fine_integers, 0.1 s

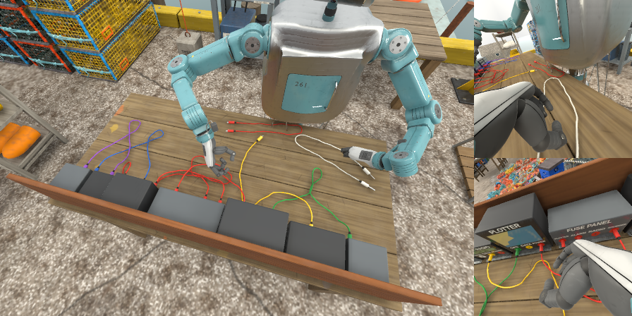R 454 -285 983, -1 82 -57, 74 -38 -56, 15, tips 17 26 106, 17 68 107, 7 44 74. L 308 215 884, -43 13 -89, 29 96 0, 14, tips 17 -26 106, 17 -68 108, 7 -43 74. Base. Camera 831 -211 1672, -51 -7 -86, -10 99 -3
45387,-28507,98255,-20200,-8943,-4600,1456,1702,2624,10648,1737,6790,10741,657,4371,7397,30832,21522,88399,-3928,-26445,-938,1391,1721,-2639,10615,1734,-6753,10794,654,-4309,7432,0,0,0

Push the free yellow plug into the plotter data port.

45388,-28543,98249,-20192,-8943,-4603,1458,1706,2633,10647,1715,6862,10767,658,4372,7408,30819,21497,88419,-3928,-26453,-951,1416,1731,-2637,10616,1736,-6749,10799,656,-4310,7443,-676,-5540,-268
